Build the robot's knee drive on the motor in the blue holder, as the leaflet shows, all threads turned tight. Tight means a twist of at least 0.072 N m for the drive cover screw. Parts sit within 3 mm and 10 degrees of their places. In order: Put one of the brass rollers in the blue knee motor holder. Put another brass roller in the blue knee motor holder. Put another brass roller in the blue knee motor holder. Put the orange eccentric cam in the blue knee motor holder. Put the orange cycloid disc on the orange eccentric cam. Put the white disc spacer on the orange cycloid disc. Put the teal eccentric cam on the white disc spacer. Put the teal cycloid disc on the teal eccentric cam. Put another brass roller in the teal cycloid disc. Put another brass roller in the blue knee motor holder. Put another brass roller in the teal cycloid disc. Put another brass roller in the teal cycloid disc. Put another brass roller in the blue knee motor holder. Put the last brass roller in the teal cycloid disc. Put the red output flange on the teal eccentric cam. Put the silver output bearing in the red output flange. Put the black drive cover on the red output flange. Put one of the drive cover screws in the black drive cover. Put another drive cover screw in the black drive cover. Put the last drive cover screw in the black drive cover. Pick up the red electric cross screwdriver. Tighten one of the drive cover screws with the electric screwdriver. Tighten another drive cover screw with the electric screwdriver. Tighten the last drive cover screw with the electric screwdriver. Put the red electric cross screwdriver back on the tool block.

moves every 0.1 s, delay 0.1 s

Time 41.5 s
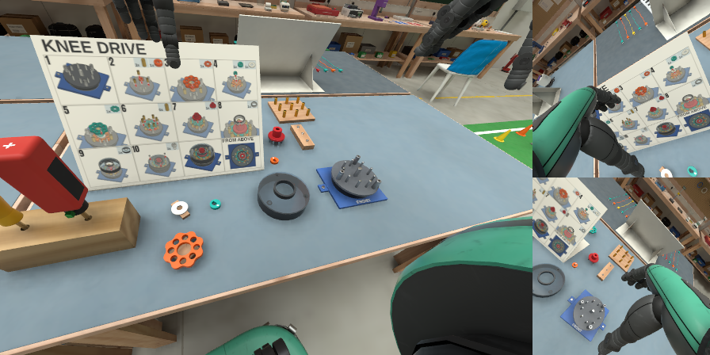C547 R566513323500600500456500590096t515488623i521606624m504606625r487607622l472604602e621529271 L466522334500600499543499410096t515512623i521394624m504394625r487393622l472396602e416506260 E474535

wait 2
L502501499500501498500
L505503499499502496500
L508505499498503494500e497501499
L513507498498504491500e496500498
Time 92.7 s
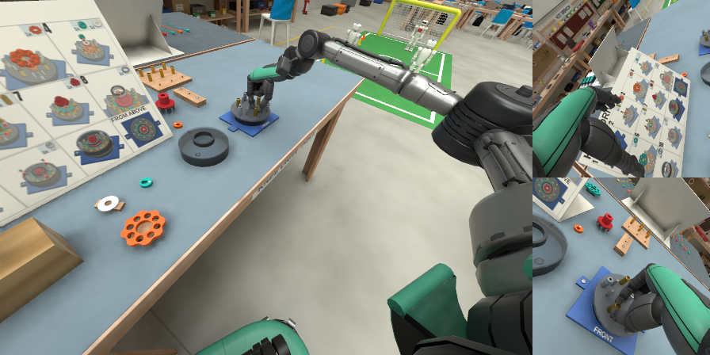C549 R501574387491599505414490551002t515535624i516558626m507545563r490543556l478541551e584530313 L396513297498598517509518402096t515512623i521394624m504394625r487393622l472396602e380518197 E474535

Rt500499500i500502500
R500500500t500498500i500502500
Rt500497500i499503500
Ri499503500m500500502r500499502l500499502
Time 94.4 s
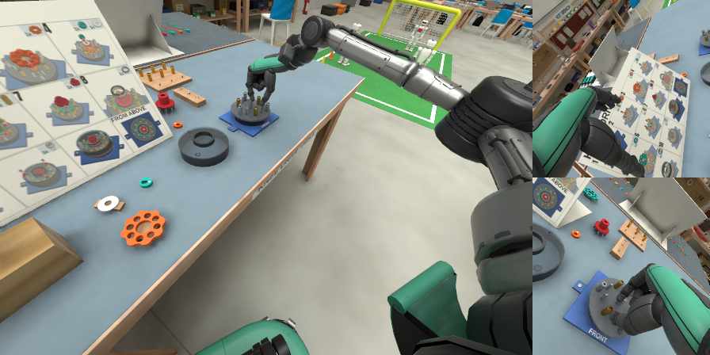C549 R501565387491599505414490551007t515531625i515563626m506544574r490540566l479539560e584526313 L396513297498598517509518402096t515512623i521394624m504394625r487393622l472396602e380518197 E474535

hold
hold
hold
Rt500498500i500502500
Rt500489502i499512502
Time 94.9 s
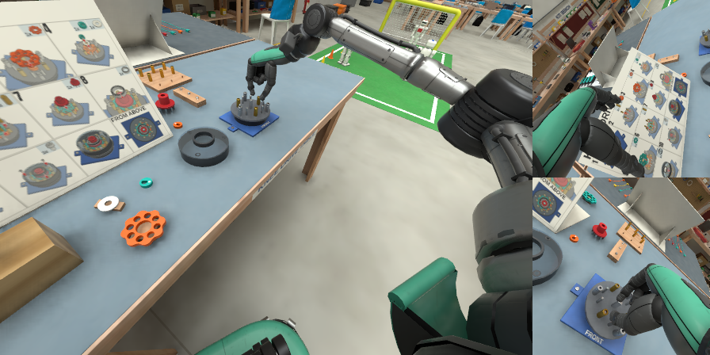C549 R501564387491599505414490551009t515530625i515564626m506544574r490540566l479539560e584526313 L396513297498598517509518402096t515512623i521394624m504394625r487393622l472396602e380518197 E474535

Rt500475502i499527502
Rt500464499i499536498
Rt500467497i501530496
hold
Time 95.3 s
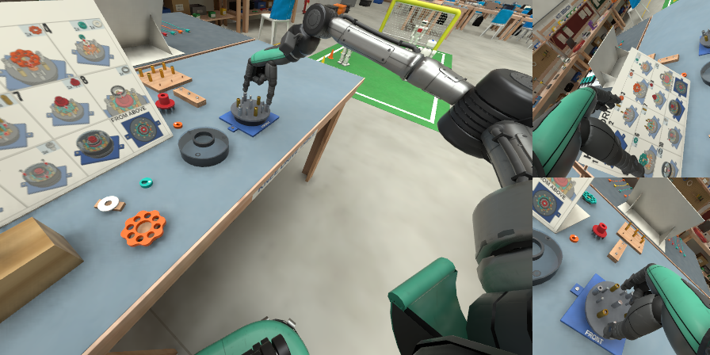C549 R501564387491599505414490551059t515497625i514598626m506544575r490540566l479539560e584526313 L396513297498598517509518402096t515512623i521394624m504394625r487393622l472396602e380518197 E474535

hold
hold
hold
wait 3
R491502498t501510502i500490502
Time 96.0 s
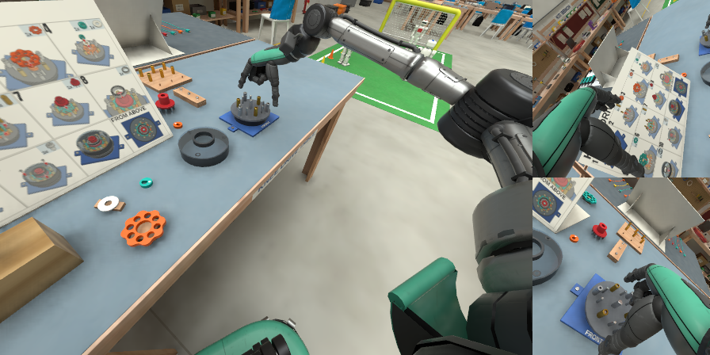C549 R501564387491599505414490551072t515488623i515606624m506544575r490540566l479539560e584526313 L396513297498598517509518402096t515512623i521394624m504394625r487393622l472396602e380518197 E474535

R479504496499501499500t501515502i500484502
R465506493499503498500t501516498i500483496
R454506491499504498500t500512493i500488491
R446506490499504498500t499511486i500489484e462494512
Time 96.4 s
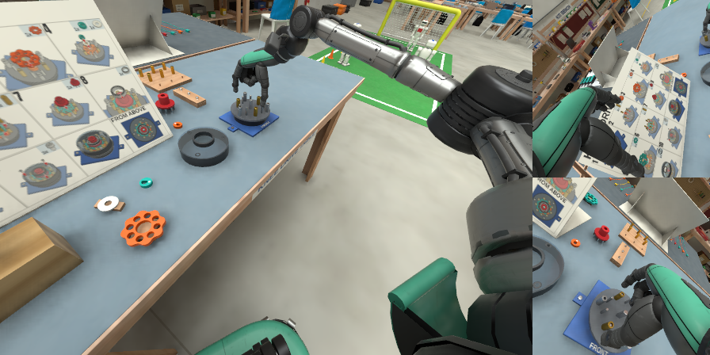C549 R487567384493600504416492554044t516506622i515586621m506544575r490540566l479539560e575526316 L396513297498598517509518402096t515512623i521394624m504394625r487393622l472396602e380518197 E474535

R442506490499504498500t500510485i501490487e457492510
R440506489499504498500t501511489i501490492e452494508
R440508489499504498500t500503497i500501501e448497505
R442510489499504498500t500505498i500498499m500500497r500500498l500500498e447500501
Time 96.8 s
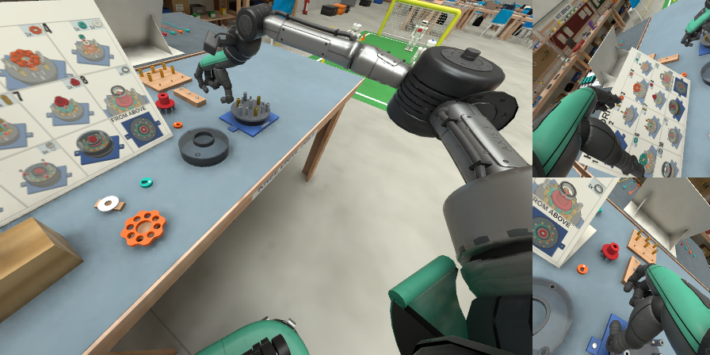C549 R462570380497600502419497559026t516518607i516575609m506544575r490540566l479539560e554523320 L396513297498598517509517402096t515512623i521394624m504394625r487393622l472396602e380518197 E474535

R447514490499504498500t500501499i500497499m500500499r500499500l501500500e449503497
R462526493t500502499i500498498m500500501r500500501e460510497
R478535496500502499500t501503499i501498499m500500502r500500501l500500501
R491532499t500502499i500497499m500499500
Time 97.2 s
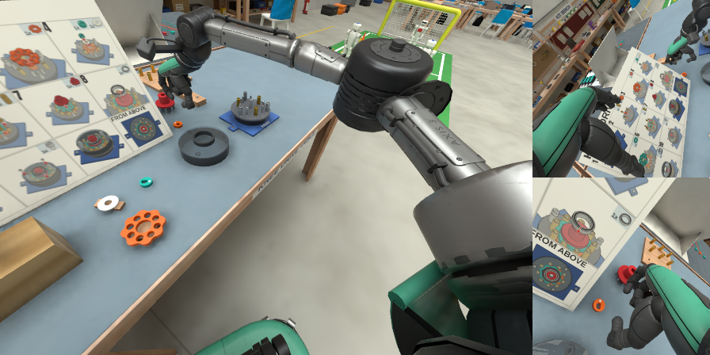C549 R445580376500600500421500562024t516520607i516574608m506544574r490540566l479539560e537527319 L396513297498598518509518402096t515512623i521394624m504394625r487393622l472396602e380518197 E474535

R497523499500500500500t500501500i500498500m500499500
R499511500t500499500i500499500m500500499
R499503500t500502499i500497499m500500498r500500498l501500498
Rt501501500i500501500m500501500r500500501l501500500
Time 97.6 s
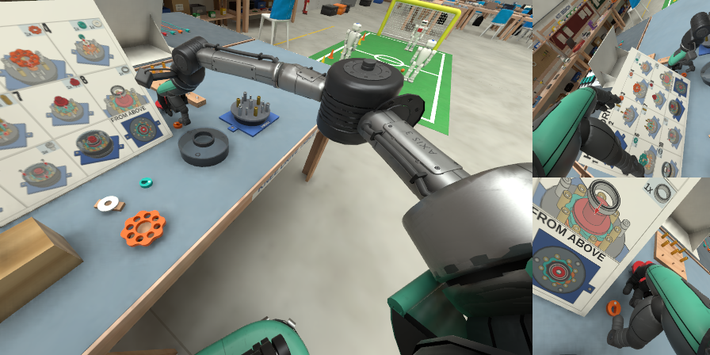C549 R444586376500600500421500562021t516521606i517571607m506543573r490540566l479539559e535530318 L396513297498598517509518402096t515512623i521394624m504394625r487393622l472396602e380518197 E474535

Rm500500501r500500501
R501500500r500500501l500500501
hold
R501500500
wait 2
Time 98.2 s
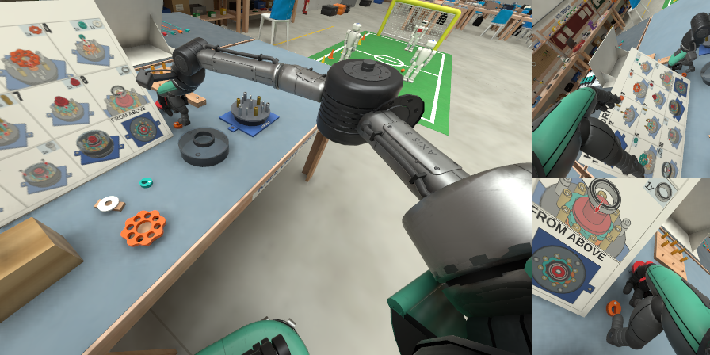C549 R444586376500600500421500562021t517522606i517572607m506543574r490540566l479539560e535530318 L396513297498598517509518402096t515512623i521394624m504394625r487393622l472396602e380518197 E474535

hold
R502503499500501500500
R503507499
R502512499500501500500
R501514500
R500509500
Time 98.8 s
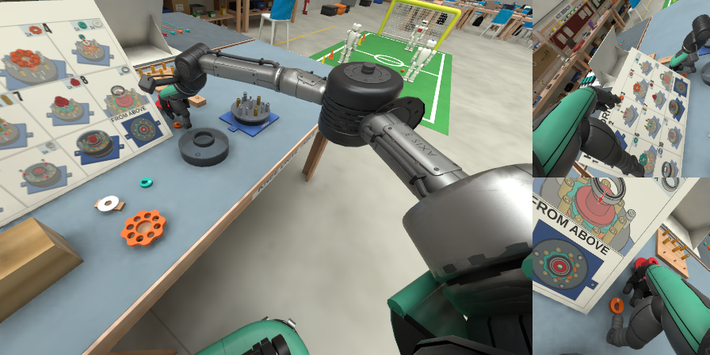C549 R445590376500600500422500563021t517522606i517572607m506543574r490540566l479539560e536532319 L396513297498598517509518402096t515512623i521394624m504394625r487393622l472396602e380518197 E474535

hold
hold
Rt500503500i500498500
Rt500505500i500495500
hold
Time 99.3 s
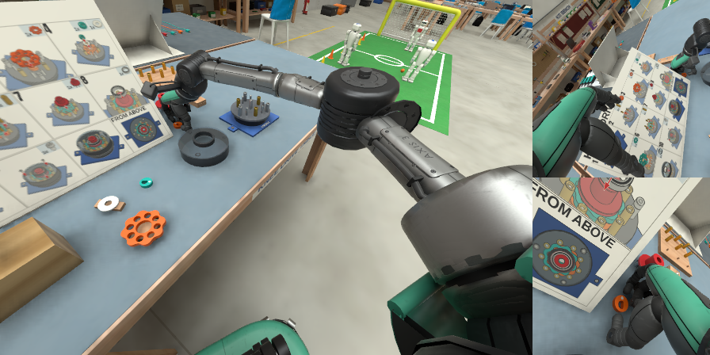C549 R445592376500600500422500563017t517524606i517570607m506543574r490540566l479539560e536533318 L396513297498598517509518402096t515512623i521394624m504394625r487393622l472396602e380518197 E474535

Ri500496501
Ri500496501
Rt500501500i500496500
Rt501502500i501495500
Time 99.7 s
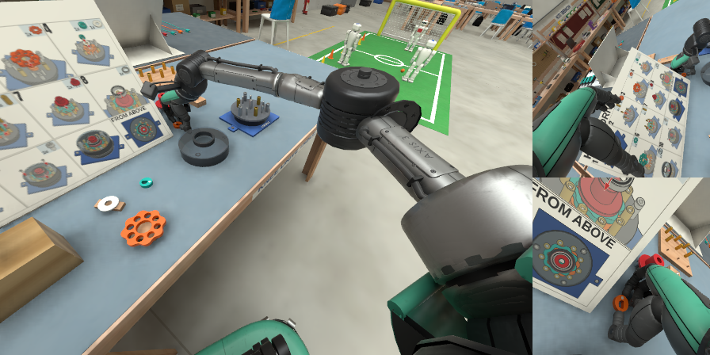C549 R444592376500600500422500563012t517527606i517565608m506543574r490540566l479539560e536533319 L396513297498598517509518402096t515512623i521394624m504394625r487393622l472396602e380518197 E474535

Rt500499500i500499500
Rt500502499i500498499m500500499r500500499l500500499
Rt500503498i501497498m500500497r500500497l500500497
Rt500505499i501496499l501500497
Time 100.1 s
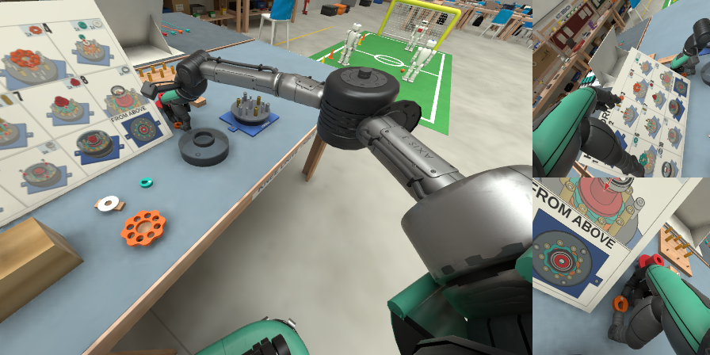C549 R445592376500600500422500563011t517527606i518564607m506543574r490540566l479539559e536533319 L396513297498598517509518402096t515512623i521394624m504394625r487393622l472396602e380518197 E474535

Rm500500497r500500497
Rt500503499m500500497r500500497l501501497
Rm500500497
Rm500500497r500500497
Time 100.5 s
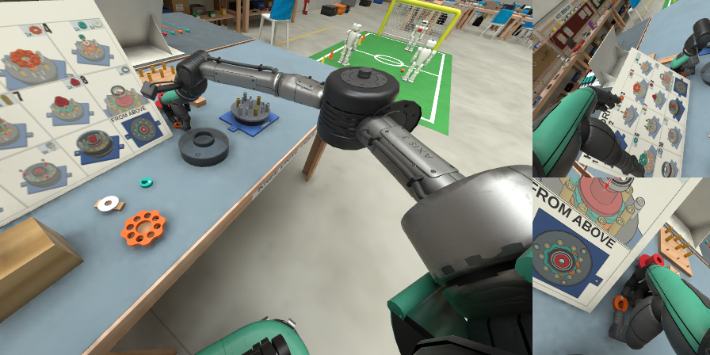C549 R445592376500600500422500563010t517529606i518564608m506543569r490540561l479540555e536533319 L396513297498598517509518402096t515512623i521394624m504394625r487393622l472396602e380518197 E474535

Rm500500497r500500497l500500498
R500495500
R501488500500501500500m500501498r500501498l500501498
R507481503500507500500
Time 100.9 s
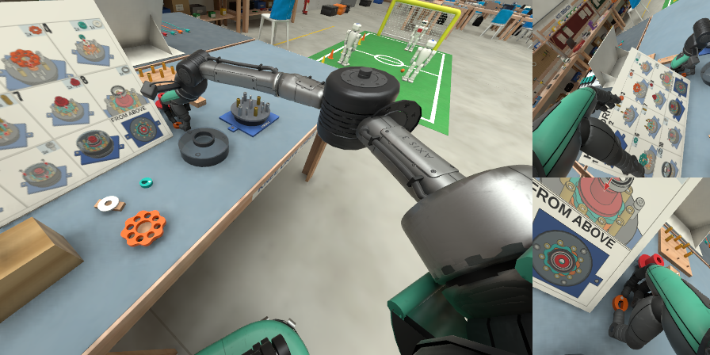C549 R445590376500600500422500563010t517529606i518564608m506543566r490540559l479540553e536532319 L396513297498598517509518402096t515512623i521394624m504394625r487393622l472396602e380518197 E474535

R516477506500515500500e512480502
R526468509500524500500i500495498m500500499r499502499e517473502
R533460511500530500500e517471501
R536463513500534499500e514474498
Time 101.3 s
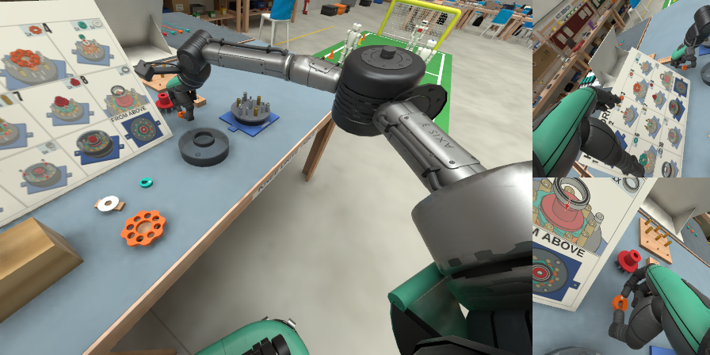C549 R455577380499600500447500585010t518529606i517564608m506544565r490542557l479541552e543521319 L396513297498598517509518402096t515512623i521394624m504394625r487393622l472396602e380518197 E474535

R538471514500536499500e509478497
R539484514500537499500
R539494514500537499500
R539500514500537499500
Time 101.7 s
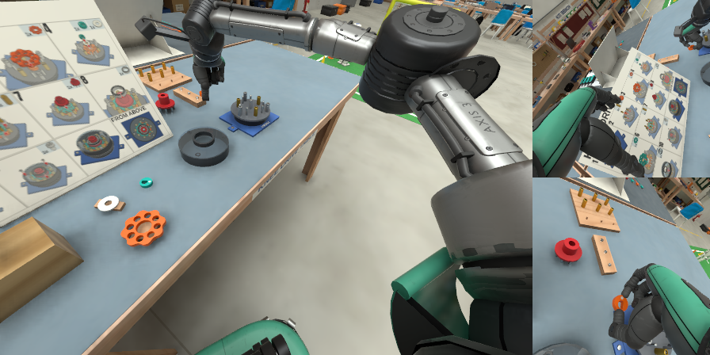C549 R471569386499600500499500600010t518529606i517564608m506544565r490542557l479541552e547515319 L396513297498598517509518402096t515512623i521394624m504394625r487393622l472396602e380518197 E474535

R539501514500538499500
R539502513499538499500e491500498
R538503513499537499500e487501498
R536503513500534499500
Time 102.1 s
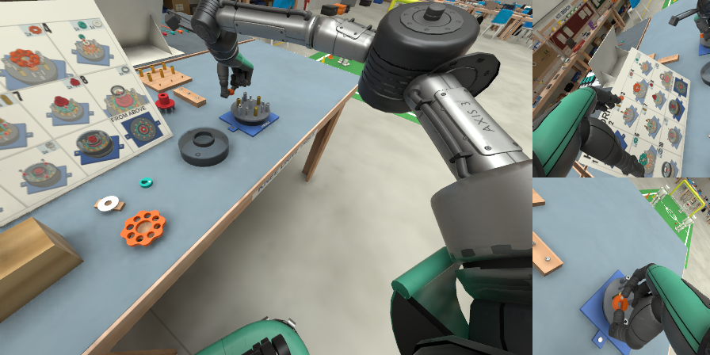C549 R488569392499600500552500585010t518529606i517564608m506544565r490542557l479541552e543515318 L396513296498598517509518402096t515512623i521394624m504394625r487393622l472396602e380518197 E474535

R532505511500530499500
R521507507500521499500
R511510503499511499500
R504507500
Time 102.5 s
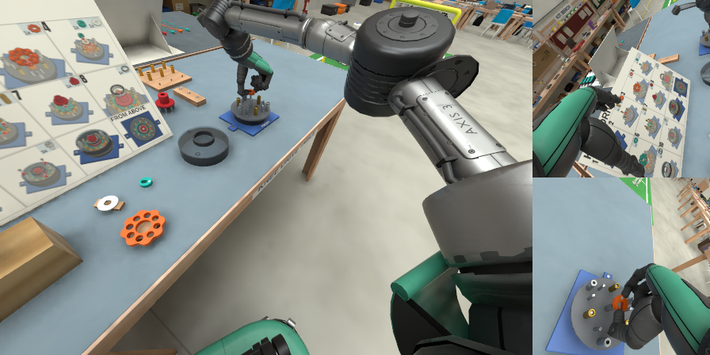C549 R498572395500600500576500565010t518529606i517564608m506544565r490542557l479541552e539519318 L396512296498598517509518402096t515512623i521394624m504394625r487393622l472396602e380517197 E474535

hold
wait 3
R500500500
hold
hold
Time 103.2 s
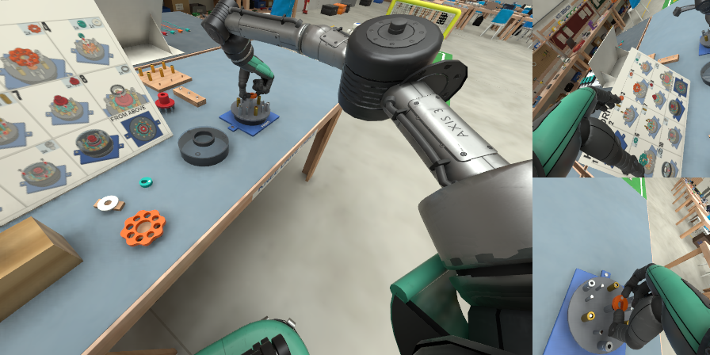C549 R498573395500600499577500564010t518529606i517564608m506544565r490542557l479541552e539519318 L396513296498598517509518402096t515512623i521394624m504394625r487393622l472396602e380517197 E474535

R498501500501500501500
R498503500502499501500
R499503501501499501500
R500502501
R500504500
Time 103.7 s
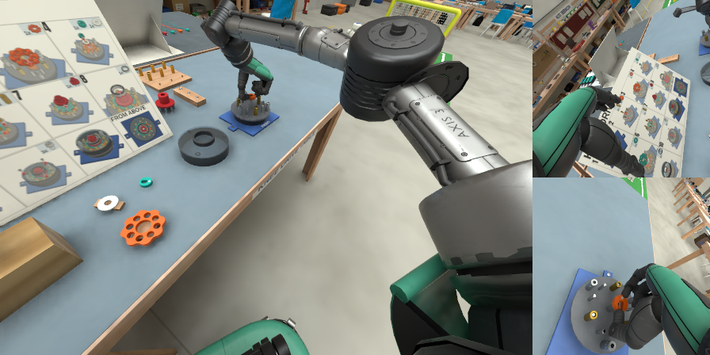C549 R498574396499600501576500565010t518529606i517564608m506544565r490542557l479541552e539519318 L396512296498598517509518402096t515512623i521394624m504394625r487393622l472396602e380518197 E474535

R500506499
hold
R500502500
R500500500
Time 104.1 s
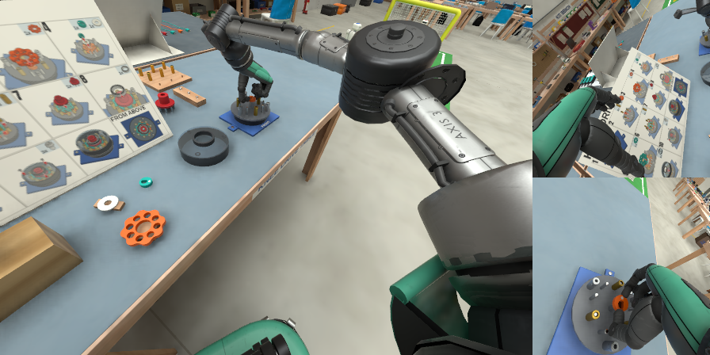C549 R498576396499600501576500565010t518529606i517564608m506544565r490542557l479541552e539520318 L396512296498598517509518402096t515512623i521394624m504394625r487393622l472396602e380517197 E474535

hold
hold
hold
R500500500502500502500
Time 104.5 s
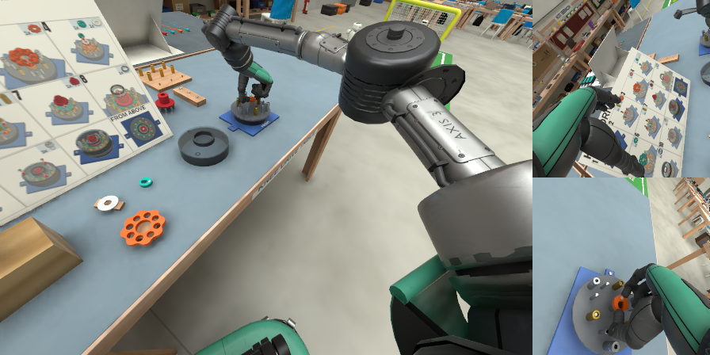C549 R498576396499600501576500565010t518529606i517564608m506544565r490542557l479541552e539520318 L396512296498598517509518402096t515512623i521394624m504394625r487393622l472396602e380517197 E474535

R500501500504500504500
R501501499
R501501500t500501499i501496498
R500501500t500501500i500499500
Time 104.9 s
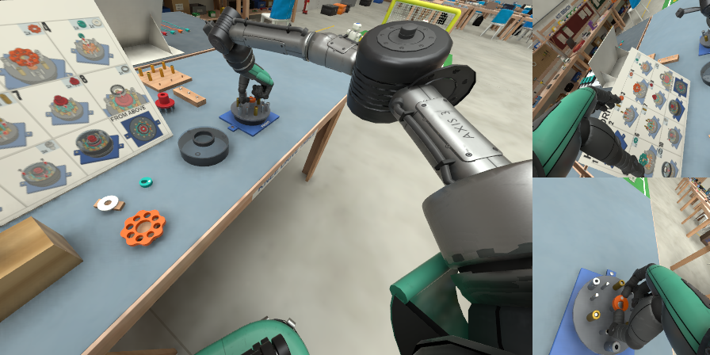C549 R498577396495600504576501565010t518529606i517564608m506544565r490542557l479541552e543520319 L396512296498598517509518402096t515512623i521394624m504394625r487393622l472396602e380518197 E474535

Rt500499500i500501500
Ri500501500
Rt500498500i500502500
Rt500497500i500502499
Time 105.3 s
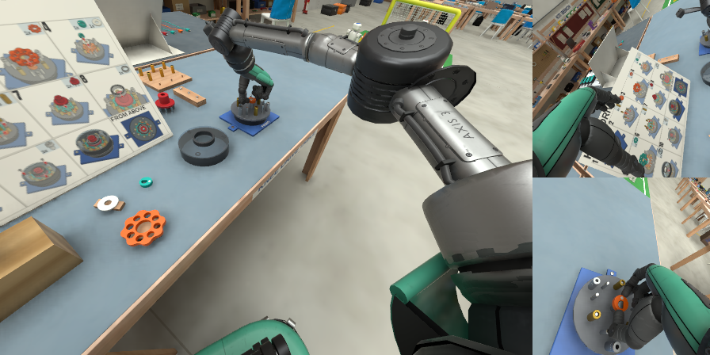C549 R498577396495600504576501565012t518528606i517566608m506544565r490542557l479541552e543520319 L396512296498598517509518402096t515512623i521394624m504394625r487393622l472396602e380517197 E474535

Rt499496501i499503500
Rt500498500m500500502r500500502l500499502
Ri500501500m500499505r500500503
Rm500499507r500500504l500499505
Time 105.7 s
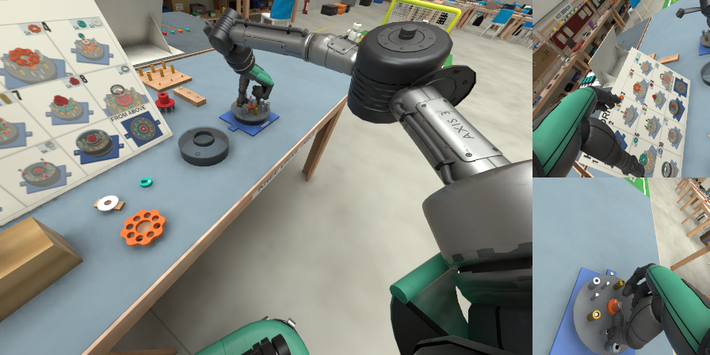C549 R498577396495600504576501565017t517524607i517569608m506544567r490542559l478540554e543520319 L396513296498598517509518402096t515512623i521394624m504394625r487393622l472396602e380518197 E474535

Rm500500506r500498506
Rm500500504r500498504l500500503
Rm500500503r500498503l500500502
R500498500r500500502
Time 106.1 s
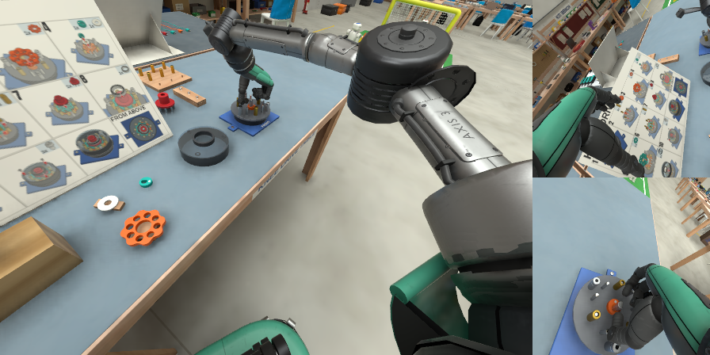C549 R498577396495600504576501565016t517525606i517569608m506543573r490540564l478540557e543520319 L396512296498598517509518402096t515512623i521394624m504394625r487393622l472396602e380518197 E474535

R500491500
R500482500l501500501
R500479499e499489498
R500482499e498489498
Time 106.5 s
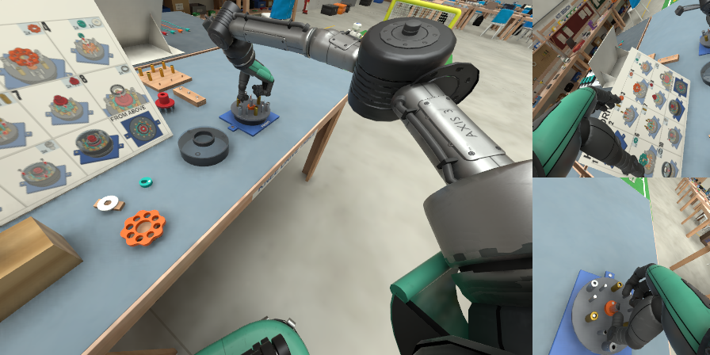C549 R497571396495600504576501565016t517525606i517569608m506543574r490541566l479540559e543517319 L396513296498598517509518402096t515512623i521394624m504394625r487393622l472396602e380518197 E474535

R500489500
hold
hold
hold
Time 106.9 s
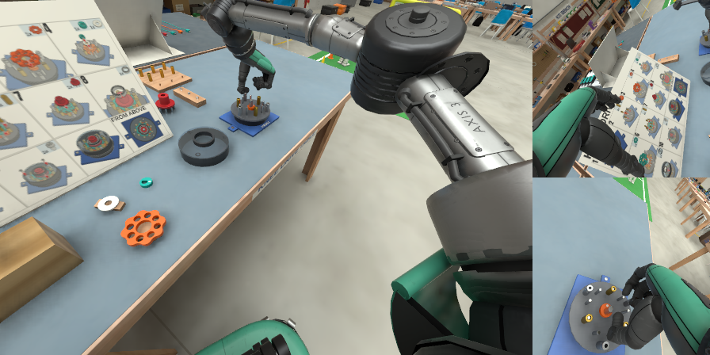C549 R497568396496600504576501565016t517525606i517569608m506543574r490541566l479540559e542516318 L396513297498598517509517402096t515512623i521394624m504394625r487393622l472396602e380518197 E474535

hold
Rt500498504i499504506
Rt500489513i497515514
Rt502476517i498528516
Rt501469512i500530508
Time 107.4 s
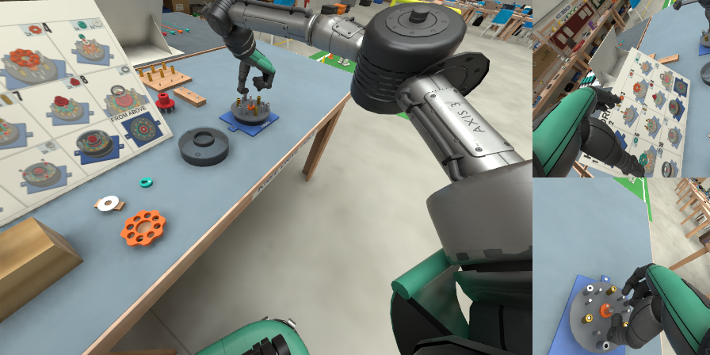C549 R497568396495600504576501565036t518514619i514585623m506543574r490541566l479540559e542516318 L396513296498598517509518402096t515512623i521394624m504394625r487393622l472396602e380518197 E474535

Rt500474504
Rt497486499i501509499
Rt497495499
hold
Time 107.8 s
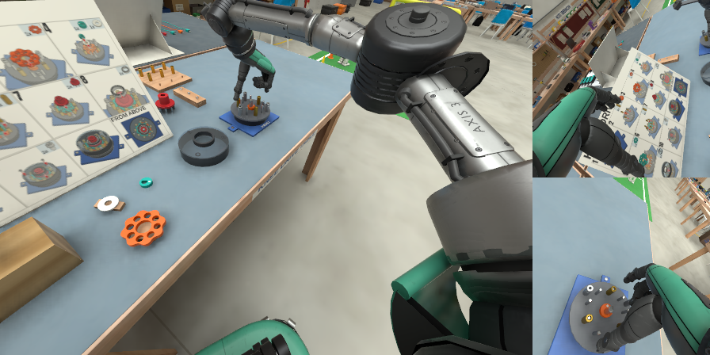C549 R497568396495600504576501565071t516488623i515606623m506543574r490541566l479540559e542516318 L396513297498598517509518402096t515512623i521394624m504394625r487393622l472396602e380518197 E474535

hold
R497497493501495500500t499507501i499497501
R493495486501488500500t499510501i499492502
R488493477500480500500t500504501i500494502
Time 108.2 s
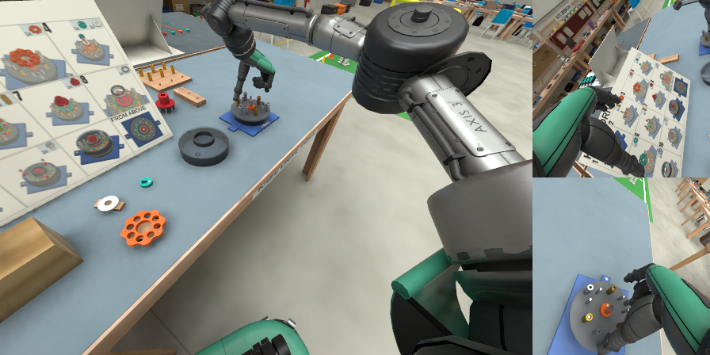C549 R496568394495600505573500569067t515492624i515605624m506543574r490541566l479540559e547514318 L396513297498598517509517402096t515512623i521394624m504394625r487393622l472396602e380518197 E474535

R483492470499473499500t500506501i500491502m500500498r500500499l500500499
R481490465499469499500t500502500i500496500m500501500r500499500l500499501
R479489462500467500500t500503500i500498500l500499500e528490496
R478489461499465500500t500506501i500496501m500500498r500500498l500500498e526491495
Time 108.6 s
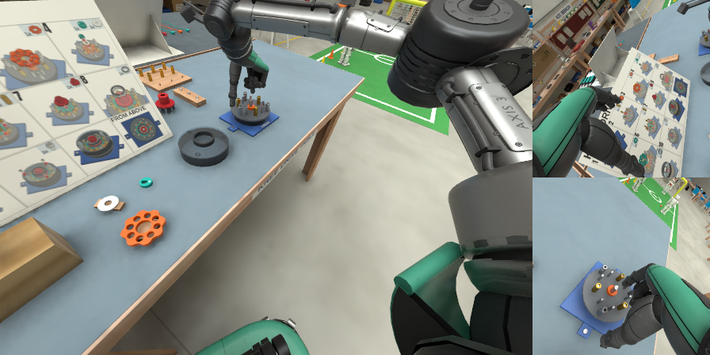C549 R489564380495600502539500592056t515498625i515595626m506544573r490540566l479539559e559510317 L396513297498598517509518402096t515512623i521394624m504394625r487393622l472396602e380518197 E474535

R478490460499465499500t500499500i500501500m500500501r500501500l501500500e523495495
R478493460499465499500t500503500i500497500m500499500r500501500l501500500e519500496
R478496461500465499500t500504500i500496500m500500497r500501498l500501498e518500496
R478498461500465500500m500500497r500500497l500500497e515502497
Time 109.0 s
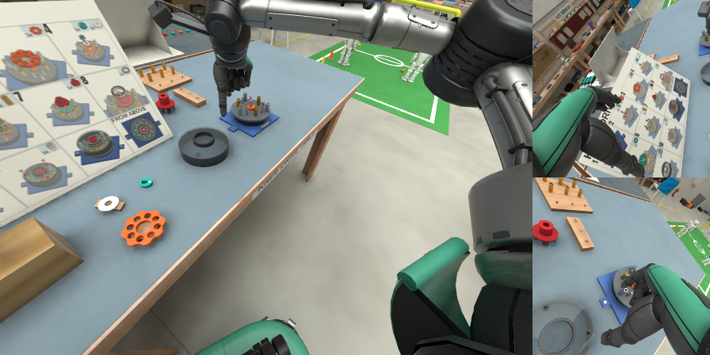C549 R479561363496600500488500599052t515501625i515593626m506543574r490541565l479539559e568509315 L396513297498598517509518402096t515512623i521394624m504394625r487393622l472396602e380518197 E474535

R478499461499465500500t500498499i500503499m500500501r500500501l500500501e511503498
R478500461499465499500t500495499r500500502e506504500
R477500461500465500500m500500503r500500502l500500502e503504501
R477500460500465500500r500500501l500500501e499506502
